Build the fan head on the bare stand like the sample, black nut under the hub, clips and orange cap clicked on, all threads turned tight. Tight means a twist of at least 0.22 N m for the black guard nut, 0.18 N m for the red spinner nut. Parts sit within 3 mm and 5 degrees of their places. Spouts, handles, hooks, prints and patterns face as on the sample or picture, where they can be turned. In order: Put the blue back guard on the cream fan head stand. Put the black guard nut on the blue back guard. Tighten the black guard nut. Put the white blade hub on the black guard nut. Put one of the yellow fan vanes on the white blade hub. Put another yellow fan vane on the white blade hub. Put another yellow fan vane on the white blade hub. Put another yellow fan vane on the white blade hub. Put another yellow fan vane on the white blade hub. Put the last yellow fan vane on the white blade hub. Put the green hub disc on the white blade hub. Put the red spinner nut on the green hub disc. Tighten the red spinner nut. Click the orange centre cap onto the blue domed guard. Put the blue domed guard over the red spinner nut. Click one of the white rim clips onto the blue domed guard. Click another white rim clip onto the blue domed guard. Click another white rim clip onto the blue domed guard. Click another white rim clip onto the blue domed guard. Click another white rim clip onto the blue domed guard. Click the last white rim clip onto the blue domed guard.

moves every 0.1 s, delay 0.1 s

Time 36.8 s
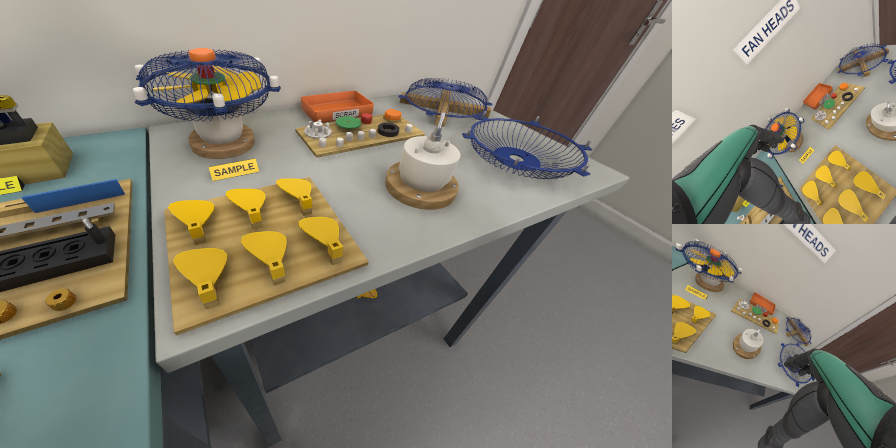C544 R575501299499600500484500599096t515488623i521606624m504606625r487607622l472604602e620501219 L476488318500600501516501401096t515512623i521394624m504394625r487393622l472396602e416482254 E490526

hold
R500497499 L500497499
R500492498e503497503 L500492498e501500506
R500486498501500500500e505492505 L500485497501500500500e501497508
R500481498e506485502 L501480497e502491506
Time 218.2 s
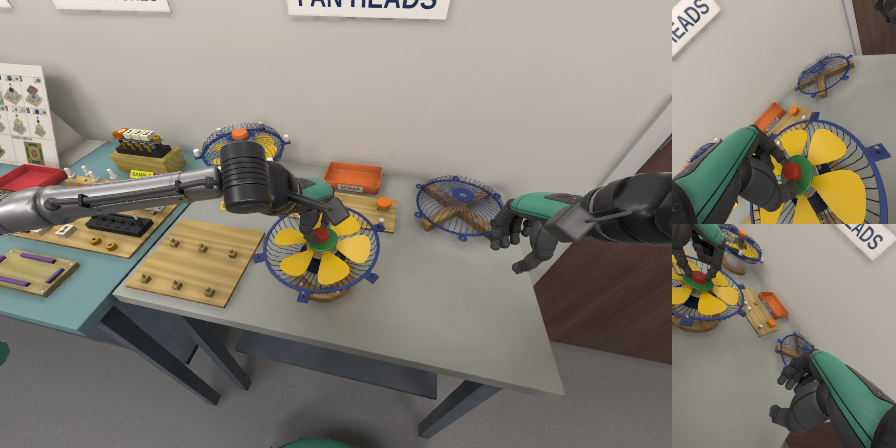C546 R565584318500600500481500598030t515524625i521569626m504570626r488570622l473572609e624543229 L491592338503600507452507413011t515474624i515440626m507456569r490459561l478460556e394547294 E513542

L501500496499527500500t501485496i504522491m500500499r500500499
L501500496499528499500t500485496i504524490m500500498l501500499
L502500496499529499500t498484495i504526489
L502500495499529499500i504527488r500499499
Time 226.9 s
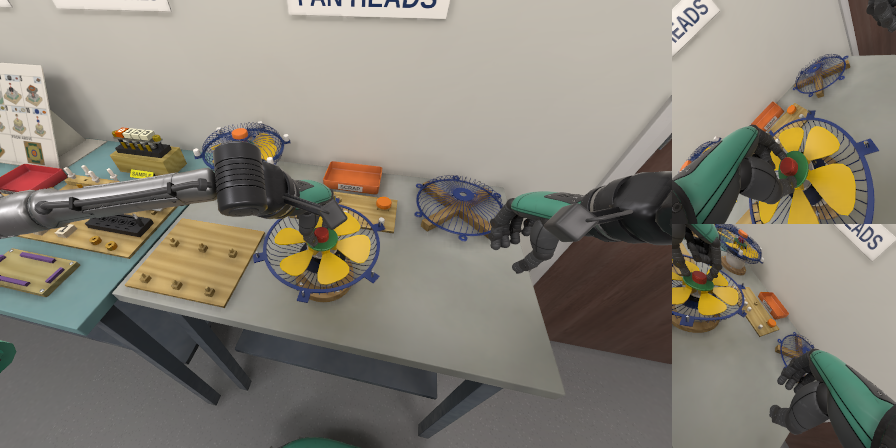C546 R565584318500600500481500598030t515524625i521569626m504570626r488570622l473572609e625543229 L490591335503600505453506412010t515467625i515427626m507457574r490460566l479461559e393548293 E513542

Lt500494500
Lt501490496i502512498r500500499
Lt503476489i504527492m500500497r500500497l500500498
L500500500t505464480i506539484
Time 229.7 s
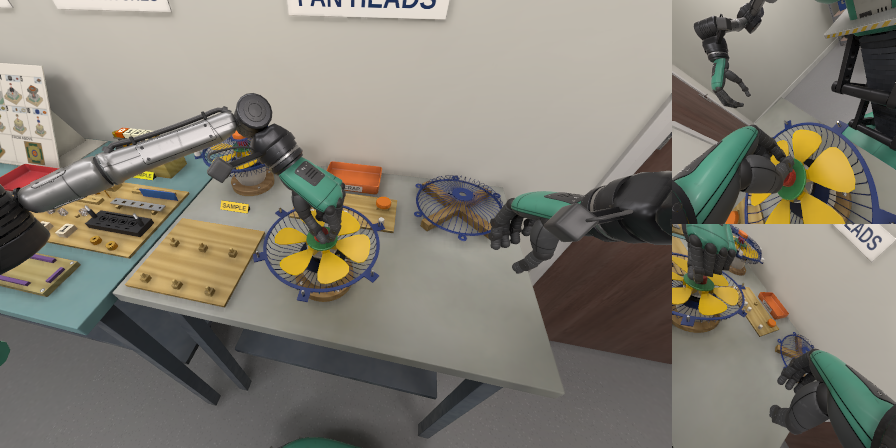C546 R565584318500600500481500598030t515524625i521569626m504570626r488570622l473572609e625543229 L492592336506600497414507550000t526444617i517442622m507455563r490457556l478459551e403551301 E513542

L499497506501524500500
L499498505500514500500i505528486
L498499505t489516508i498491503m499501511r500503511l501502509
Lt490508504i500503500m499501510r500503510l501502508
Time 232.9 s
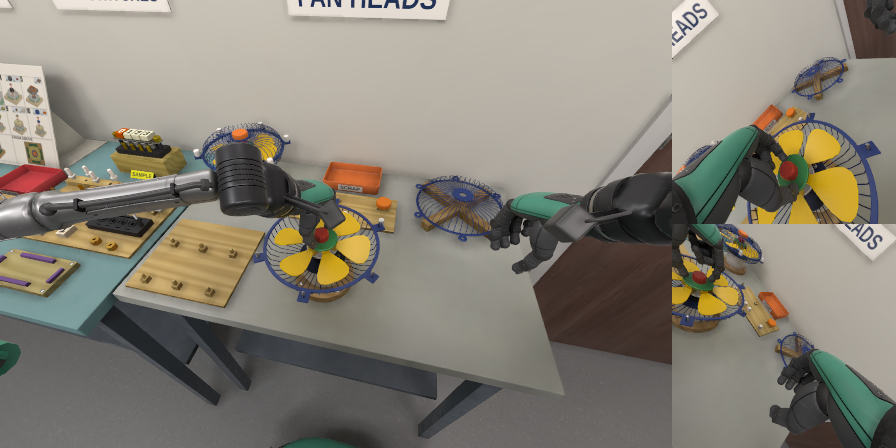C546 R565584318500600500481500598030t515524625i521569626m504570626r488570622l473572609e624543229 L491592337504600506453507412021t515478625i515429625m506456574r490460566l478461560e394549293 E513542

hold
L500500500500500500500
hold
Lt500496500i500503500
Lt500495500i500505500
Lt500495500i500505500
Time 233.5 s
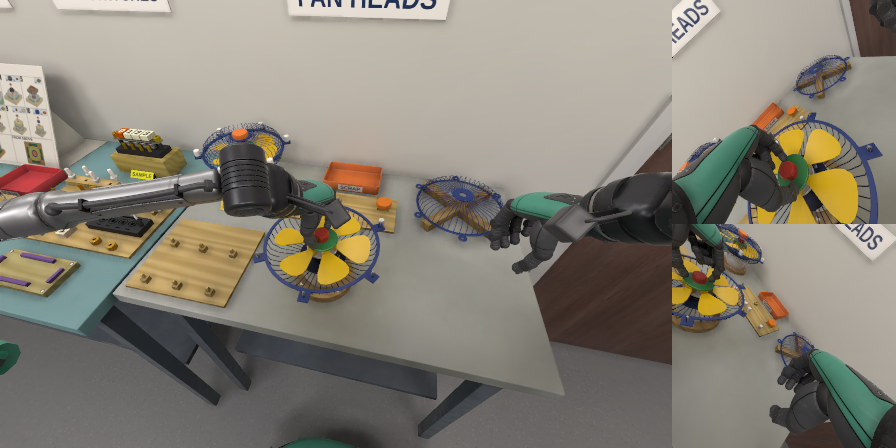C546 R565584318500600500481500598030t515524625i521569626m504570626r488570622l473572609e625543229 L492592337504600506453507412020t515478625i515429625m506456574r490460566l478461560e394549294 E513542

Lt501500500i500505500
Lt501494499i501505499
Lt501491498i501507498m500500498r500500499l501500499
Lr500500498l501500498
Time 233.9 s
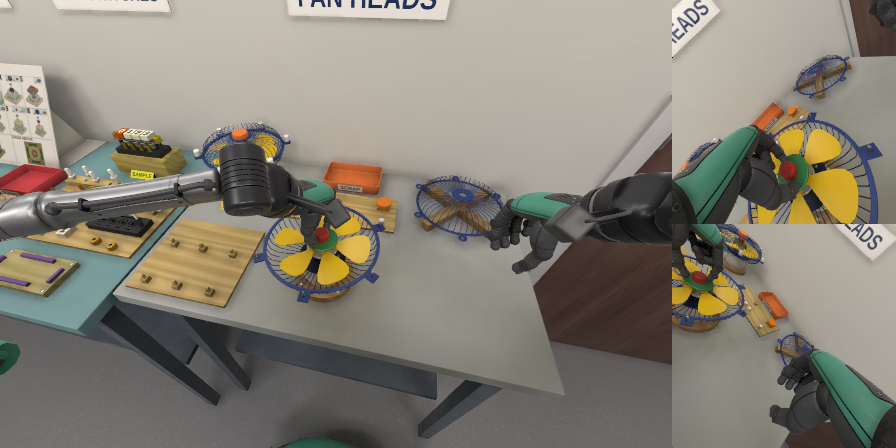C546 R565584318500600500481500598030t515524625i521569626m504570626r488570622l473572609e625543229 L491592337504600506453507412016t515476625i515433626m506456574r490460566l478461560e394549294 E513542

Lt501492498i501508498m500500498
Lt500493498i501508498m500500498r500499498l500499498
Lt500492498i501509498m500500498
Lt500491498i501511497m500500498r500499498
Lt501490498i502512497l500500499
Lt501489497i502513496m500500499
Lt501488497i502515496m500500499r500500499
Lt501487496i502516495m500500499l501500499
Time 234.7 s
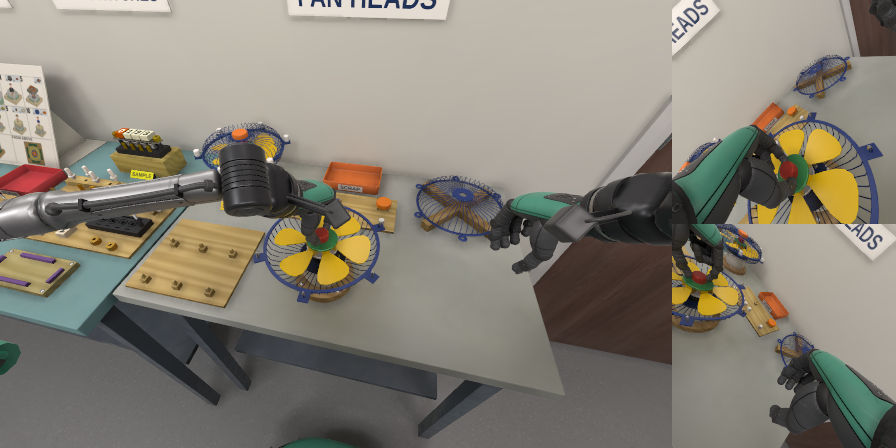C546 R565584318500600500481500598030t515524625i521569626m504570626r488570622l473572609e625543229 L492592337504600506453507412010t515470624i515435625m507456570r490459562l478460556e394549293 E513542

L500499500500503500500t501486496i502517495m500500499r500500499
L499499500500513500500t501484495i503518494m500500499
L499500500500523500500e490489492
L499500500500527500500t500482494i503520493m500500499r500500499l500500499
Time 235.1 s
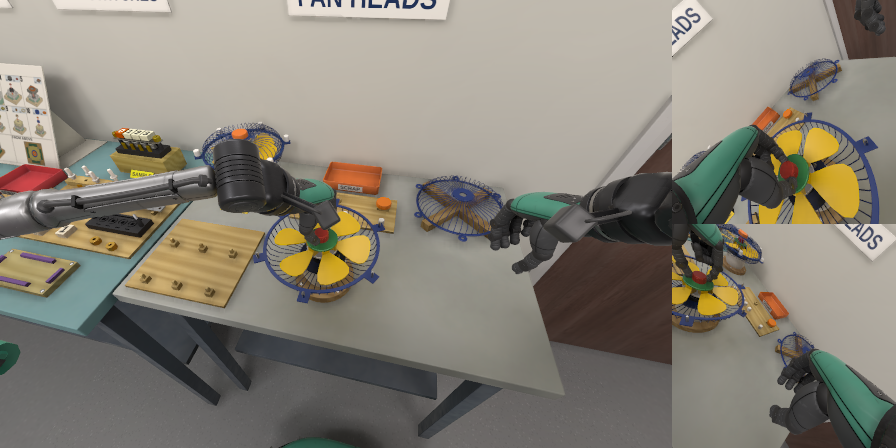C546 R565584318500600500481500598030t515524625i521569626m504570626r488570622l473572609e625543229 L491592337504600505442507419010t517470624i515435625m507456569r490459561l479460555e393548292 E513542

L499499501500528500500
L500499501500528499500t498481493i504522492m500500499
L500499500500528499500t495480493i504523491m500500499r500499499
L501499500500528500500
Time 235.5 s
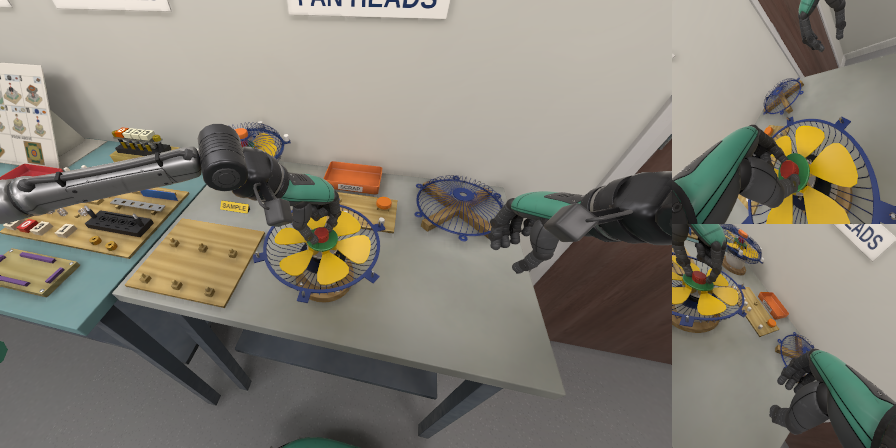C546 R565584318500600500481500598030t515524625i521569626m504570626r488570622l473572609e625543229 L491592337506600503414507449008t521469623i515435625m507456568r490459560l479460554e390545290 E513542

L501499500500527500500t492479492i505525490m500500499l500499499
L499499501500520500500t492478492i505526490r500500499
L499499502501513500500t492477491i504526489m500500499
L498499504501510500500t493476490i498522490
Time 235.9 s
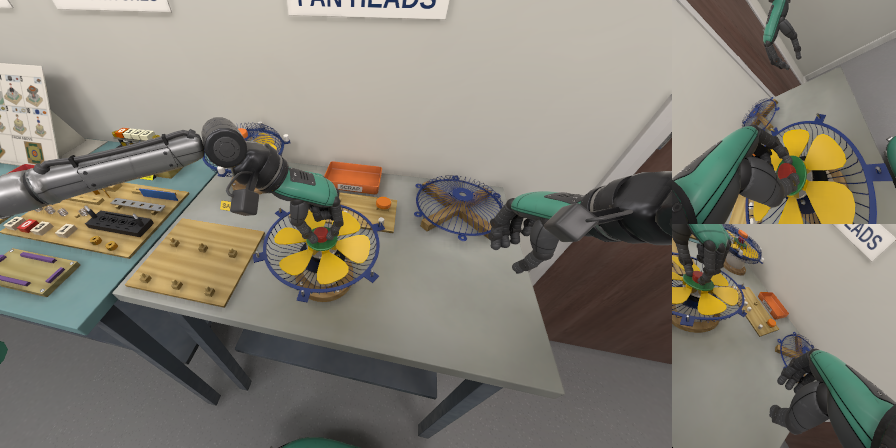C546 R565584318500600500481500598030t515524625i521569626m504570626r488570622l473572609e624543229 L492592336506600501402506480003t520467623i524443624m507456567r490458559l478459554e391546292 E513542

L499498506501509500500t495475490i495517492m500500499r499499499l500500499
L499498508501509500500t497474489i499521490
L498498510501510500500t501474489i502523489m500500499
L498498511501517500500t502472488i505524488r500500499
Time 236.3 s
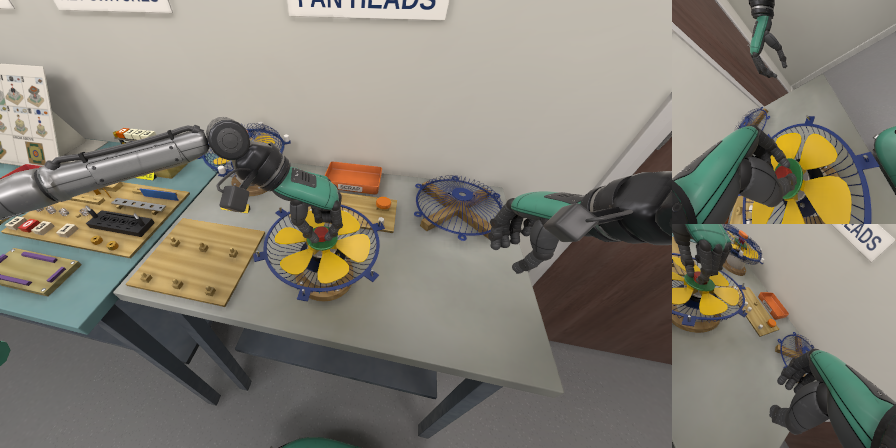C545 R565583318500600500481500598030t515524625i521569626m504570626r488570622l473572609e624543230 L492592336507600500400507495002t517466623i516443624m507456565r490458558l478459553e393547294 E513542

L499498511501524500500
L499498510501526500500t499472486i504526486m500499499l501499499
L498499510501527500500t496476488i506529485e519500516
L497499509501527500500t495485493i506528485m500499499r500499499e522501517
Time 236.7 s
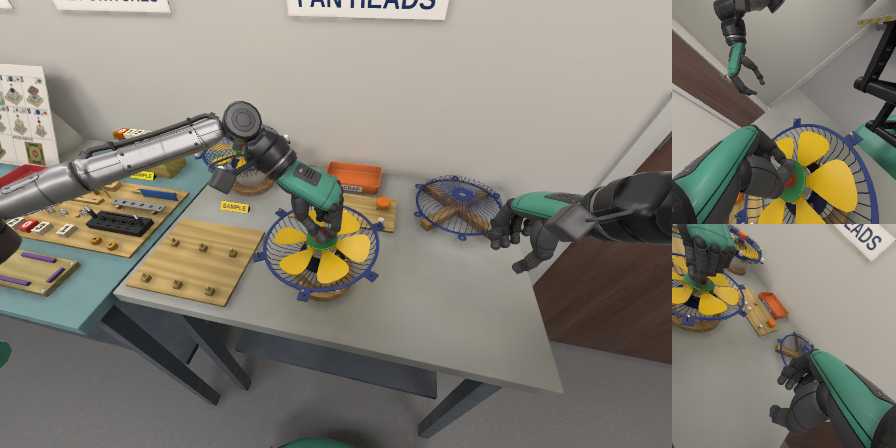C545 R565584318500600500481500598030t515524625i521569626m504570626r488570622l473572609e624543230 L492592336507600498405507530000t526449617i517445623m507455564r490458557l478459552e398549299 E513542

L496499508501527500500t494487493i506529484l500500499e523502516
L496500507501527501500t495486492i507531482m500500499
L496500507501525501500t495486492i507532482r500500499
L496500507501515501500
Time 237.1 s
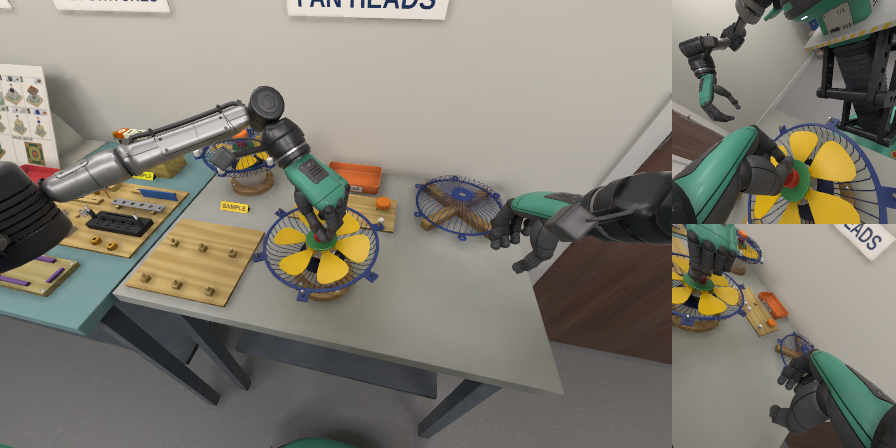C546 R565584318500600500481500598030t515524625i521569626m504570626r488570622l473572609e624543229 L493591336506600496425507566000t526445616i516445624m507455563r490457557l478458551e408550305 E513542

Lt494486492i507533481
Li507534480
hold
L496501505t495487492i507533481
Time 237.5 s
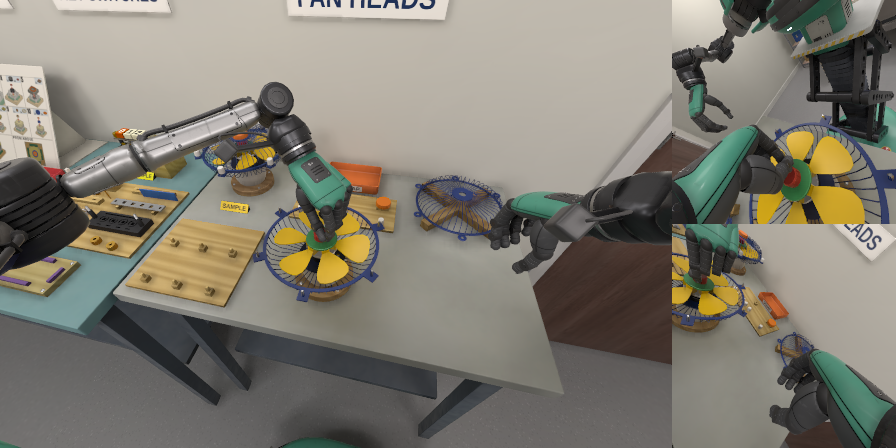C545 R565584318500600500481500598030t515524625i521569626m504570626r488570622l473572609e624543229 L493591336506600496431507572000t526444616i516444624m507455563r490457556l478458551e412550307 E513542

L498500502500500500500t493498498i504522489m500500502r500501502l500501501
L499500500t490519506i500500499m499501504r500502506l501502506
Lt490531507i499485501m499501509r500501506l500501506
L498500502t489531507i498483501m500501505r500501504l500501504
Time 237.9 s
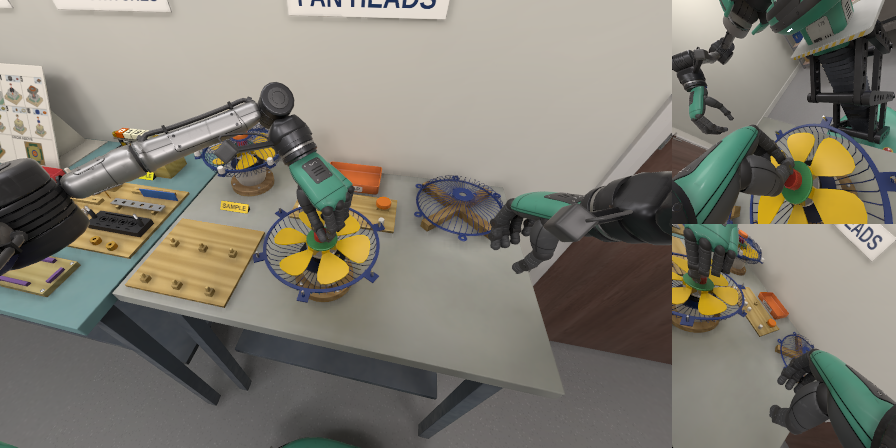C546 R565584318500600500481500598030t515524625i521569626m504570626r488570622l473572609e624543229 L494591335507600495431508572000t524450617i516442624m506456568r490459561l478460556e412550307 E513542

Lt489535507i499487501r500500502l500500502
L497504504t489537506m500500502r500500502l501500502
Lt488539505r500500502
L496505506500498501500t488541505r500500502
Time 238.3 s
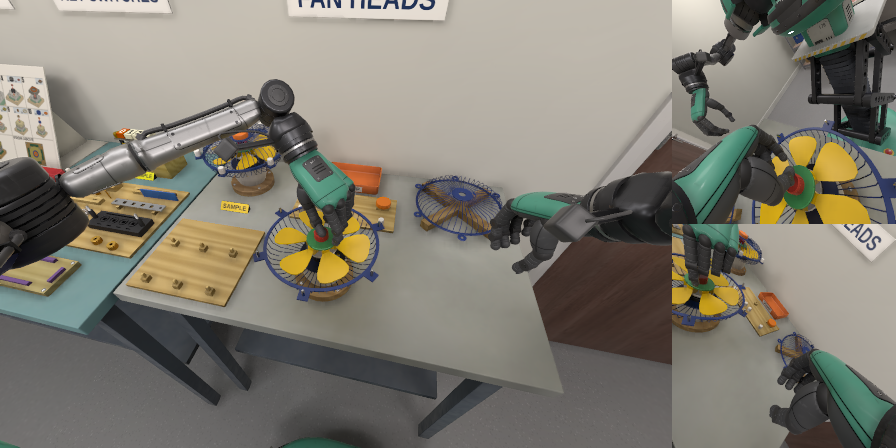C545 R565584318500600500481500598030t515524625i521569626m504570626r488570622l473572609e624543230 L494590335507600495432508572001t520459619i515429625m506457571r490459564l478460558e412550307 E513542

L495507506500491501500t489540504m500500502l500501501
L495510504500482502500t491533501m500500502r500501501
L495511504499472502500r500501501
L494512504499463501500t497523501e468497479
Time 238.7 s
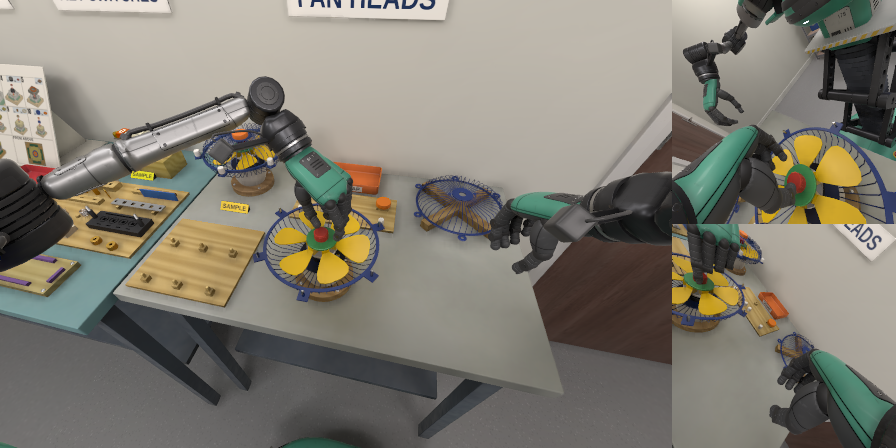C546 R565584318500600500481500598030t515524625i521569626m504570626r488570622l473572609e624543229 L493590336507600497415507553038t508496623i515429625m506457574r490460566l478461559e405550303 E513542

L497502501500458500500t505488501e466491476
L498500498500456500500t507479501
L499499498500456500500t506481500
L499500499500456500500
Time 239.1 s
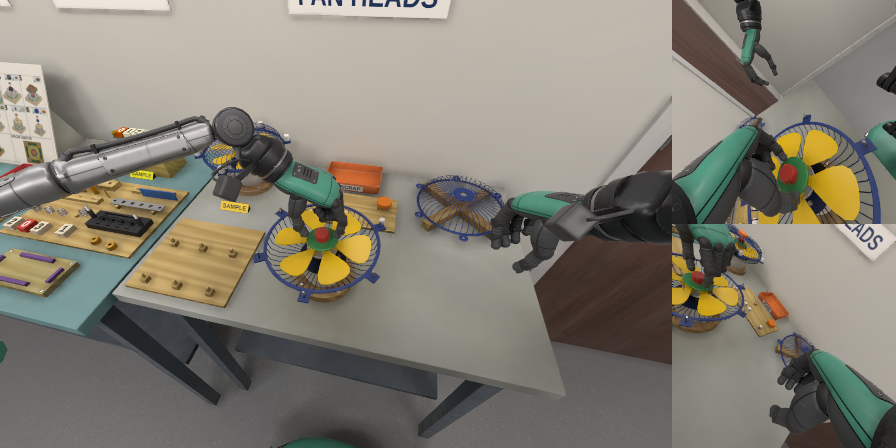C546 R565584318500600500481500598030t515524625i521569626m504570626r488570622l473572609e625543229 L492591336507600501401507491024t514482624i515429625m506457574r490460566l478461559e393546293 E513542

L499501501500456501500t501496500
L499500501500457500500
L499500501500459500500
L499500501500461500500
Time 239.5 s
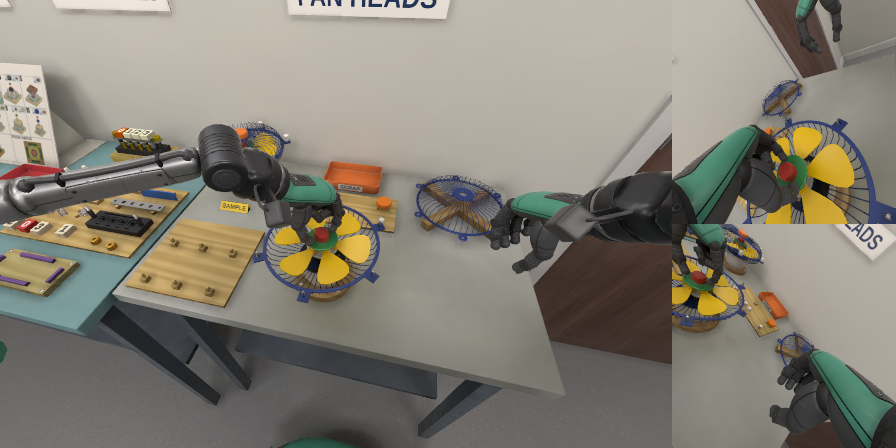C546 R565584318500600500481500598030t515524625i521569626m504570626r488570622l473572609e625543229 L492591336505600504421507440020t515478624i515429625m506457574r490460566l478461559e390545290 E513542

L500499501500468500500e511504511
L500500501500477500500
L500500501500488500500
hold
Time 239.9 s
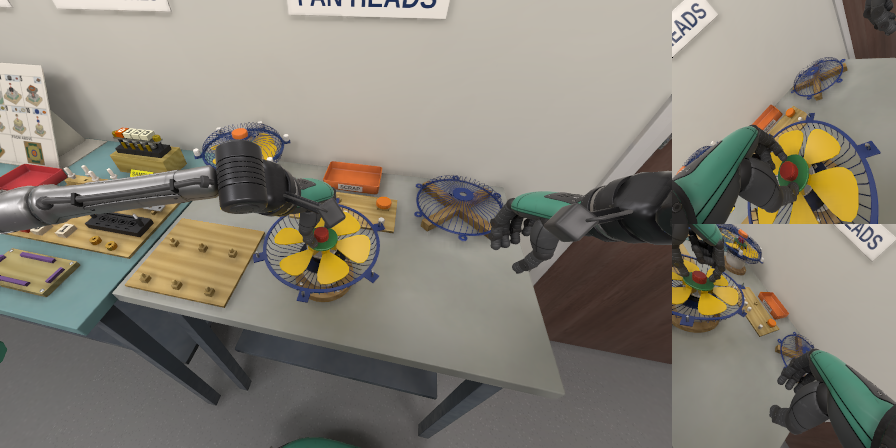C546 R565584318500600500481500598030t515524625i521569626m504570626r488570622l473572609e624543229 L491591337504600506452507413020t515478624i515429625m506457574r490460566l478461559e393547293 E513542

hold
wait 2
Lt500496500i500504500
hold
Lt500496500
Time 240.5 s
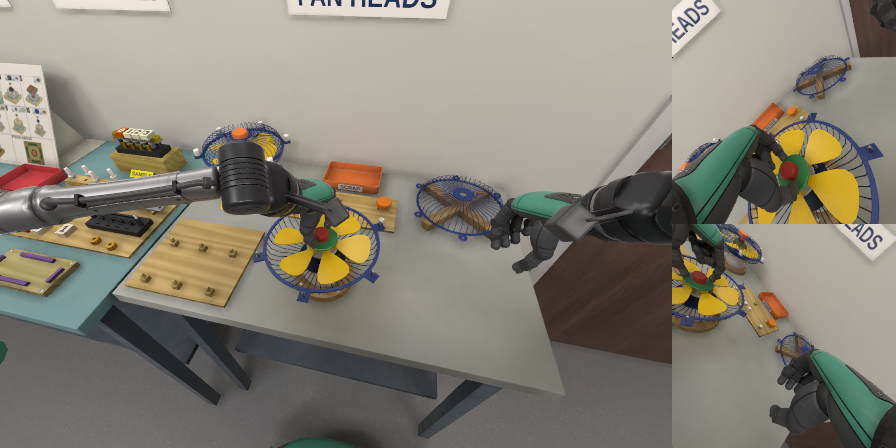C546 R565584318500600500481500598030t515524625i521569626m504570626r488570622l473572609e625543229 L491591337504600506453507412017t515476624i515430625m506457574r490460566l478461559e394547294 E513542

Lt500496500i500504500
Lt500496500
Lt500496500i500504500
Lt500494499i500506499
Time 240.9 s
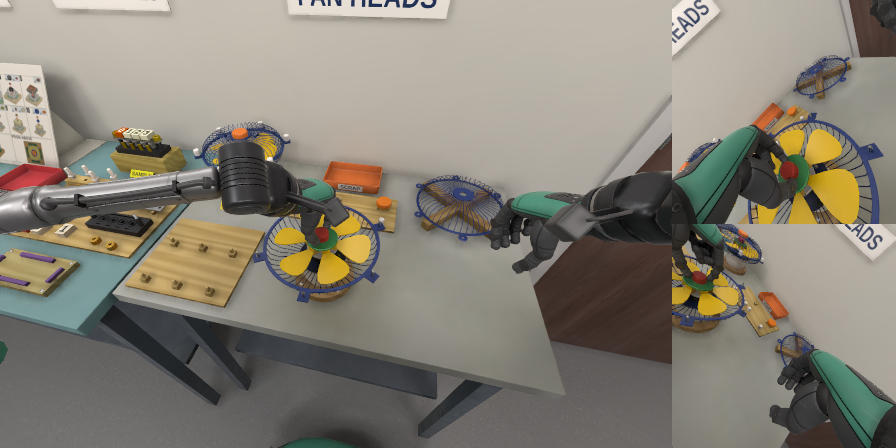C546 R565584318500600500481500598030t515524625i521569626m504570626r488570622l473572609e625543229 L491591337504600506453507412012t515472624i515434625m506457574r490460566l478461559e394547294 E513542

Lt502479493i503520493m500500498r500499498l501499498
Lt504466485i506532485m500500497r500500497
Lt504463482i507535482m500500497r500500497l501500497
Lt504463483i507536482m500500497r500500497l500500498
Lm500500497r500500497l500500498
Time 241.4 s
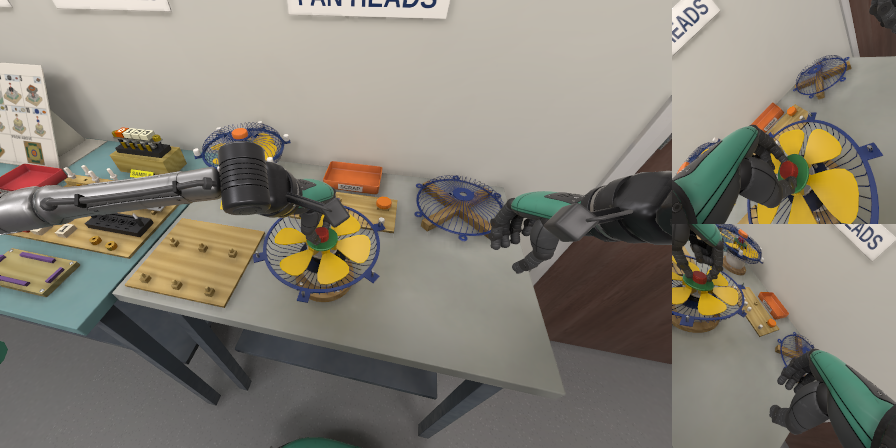C546 R565584318500600500481500598030t515524625i521569626m504570626r488570622l473572609e625543229 L491591337504600506453507412008t516469624i515436625m506456570r490460562l479461556e394547294 E513542

Lm500500497r500500497l500500498
Lm500500497r500500497l501499498
hold
Lm500500497r500499497l500499498
hold
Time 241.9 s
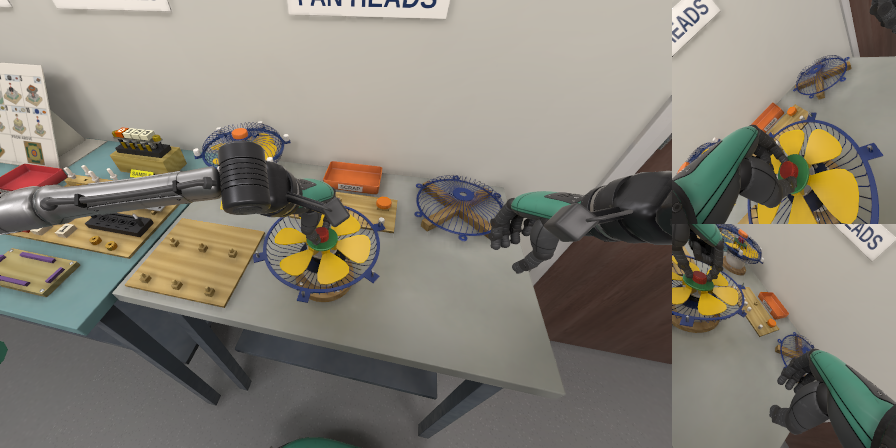C546 R565584318500600500481500598030t515524625i521569626m504570626r488570622l473572609e625543229 L491591337504600506453507412008t516469624i515436625m507456567r490460559l479460554e394547294 E513542

hold
L500499501m500499498r499499499l500499498
hold
hold
L500499500500506501500t504463482r500498499
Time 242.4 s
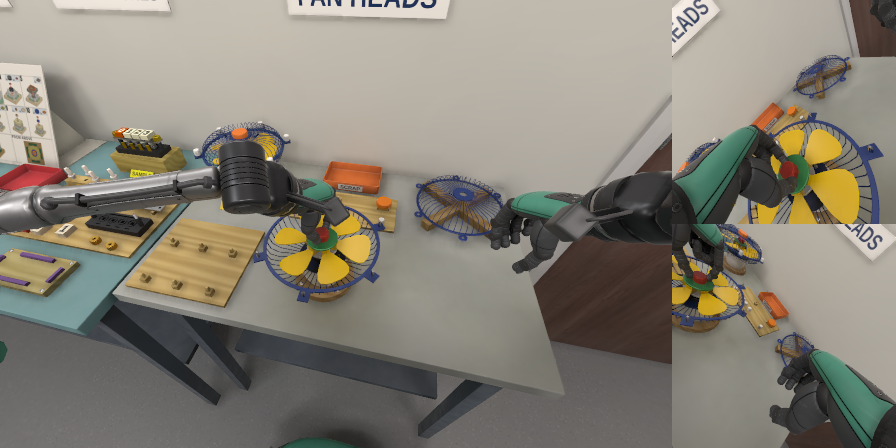C546 R565584318500600500481500598030t515524625i521569626m504570626r488570622l473572609e625543229 L491591337504600506453507412009t516470624i515436625m507455563r490458556l478458551e394547294 E513542

L500499500501511501500
L500500501501514500500
L500500500500513500500
L500499500500508500500
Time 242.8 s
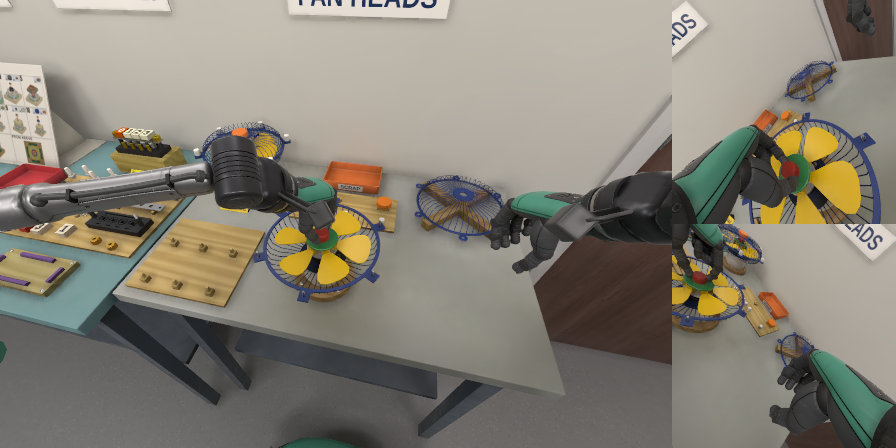C546 R565584318500600500481500598030t515524625i521569626m504570626r488570622l473572609e625543229 L491591337504600506438507422009t518469624i515436625m507455563r490457556l478458551e392546292 E513542

Lt500467485i507533484m500499499
Lt499465484i507535483
Lt499463483i507536482
L501500499500502500500t499463482
L501500500500507500500
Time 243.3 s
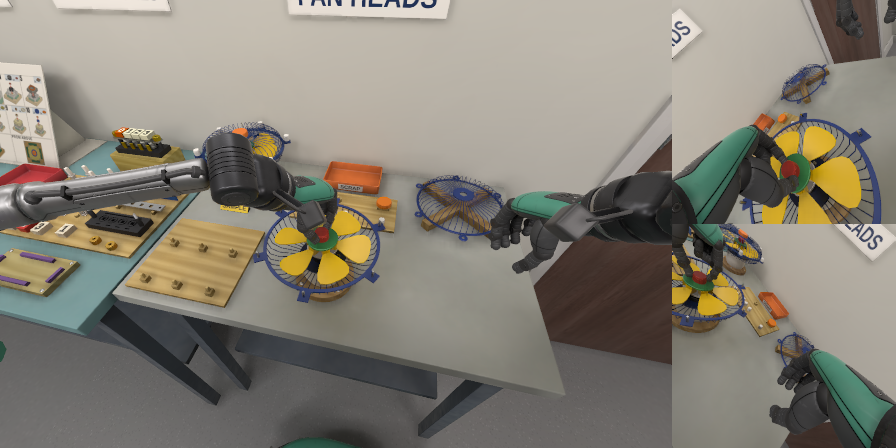C546 R565584318500600500481500598030t515524625i521569626m504570626r488570622l473572609e625543229 L491591337504600506436507423009t519469624i515436625m507454562r490457556l478458551e391546292 E513542

L501500500500512501500
L501500500500509501500
L501500500500504500500
Lt497464482
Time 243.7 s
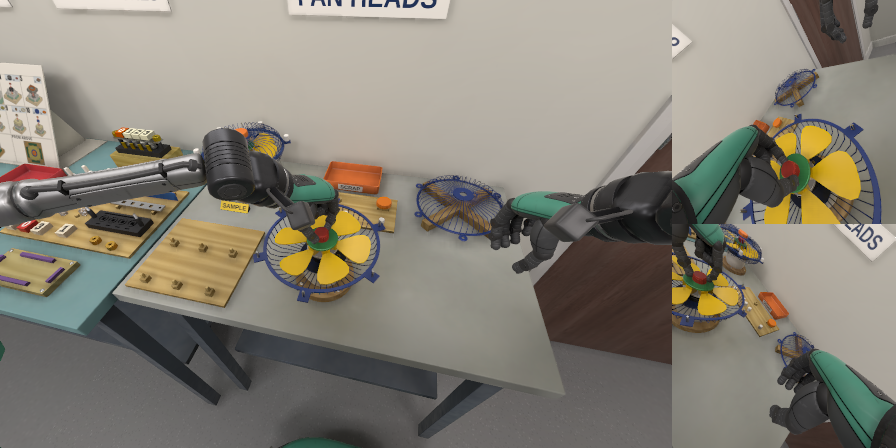C546 R565584318500600500481500598030t515524625i521569626m504570626r488570622l473572609e625543229 L491591337504600506427507431009t520469624i515436625m507454562r490457556l478458551e391545291 E513542

hold
L501500499500501500500
L501500499500506500500
L501500499500510501500t495464483i507536481
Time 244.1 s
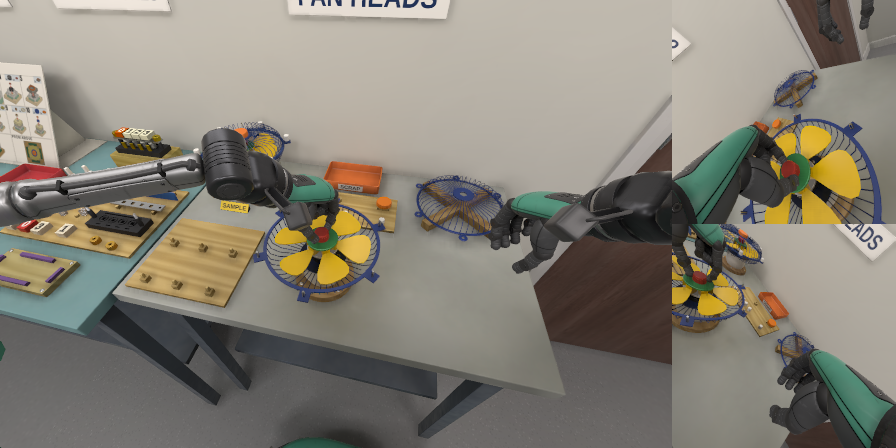C546 R565584318500600500481500598030t515524625i521569626m504570626r488570622l473572609e625543229 L491591337504600506426507433009t520469624i515436625m507454562r490457556l478458551e391545291 E513542

L501500500500508501500
hold
hold
Lt496473489i505529488
Lt497490497i502510497
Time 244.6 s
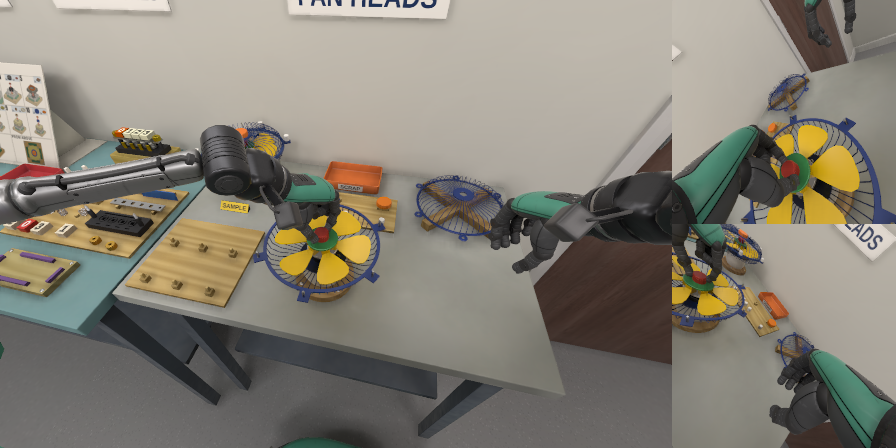C546 R565584318500600500481500598030t515524625i521569626m504570626r488570622l473572609e625543229 L491591337504600506421506439009t521469624i515436625m507454562r490457556l478458551e390545290 E513542

Lt500501500i500499500
Lt499501500
Lt499501500i500499500
Lt499501500i500498500
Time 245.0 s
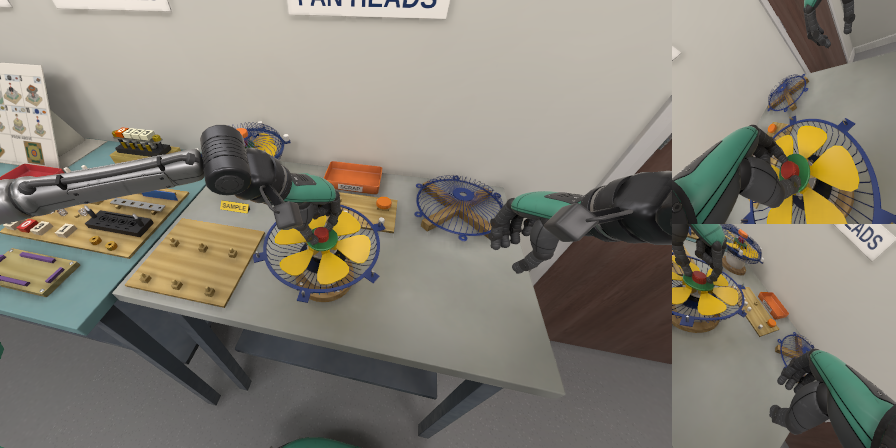C546 R565584318500600500481500598030t515524625i521569626m504570626r488570622l473572609e625543229 L491591337504600506420506440013t521472624i515433625m507454562r490457556l478458551e390545291 E513542

Lt498506500i500495500m500501502r500501501l500501501
Lt496507500i500494500m500502506r500501502
Lt495505500i500497500m500502507r500502506l500501504
Lm500501507r500501504l501501504
Lt498500500m500500506r500501507l501501506
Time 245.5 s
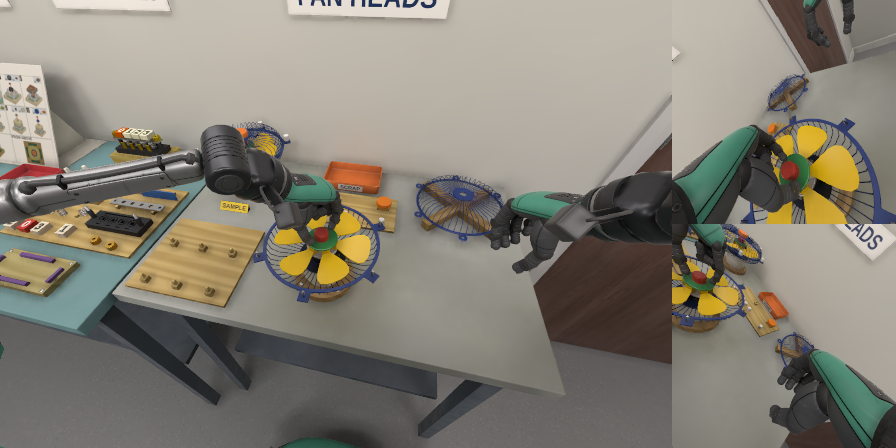C546 R565584318500600500481500598030t515524625i521569626m504570626r488570622l473572609e625543229 L491591337504600506420506440021t518478624i515428625m507457568r490458558l478459552e390545291 E513542

Lr500501505
Lr500501503l500501504
Lr500500502l500500502
Lm499500501r500500501l500500501
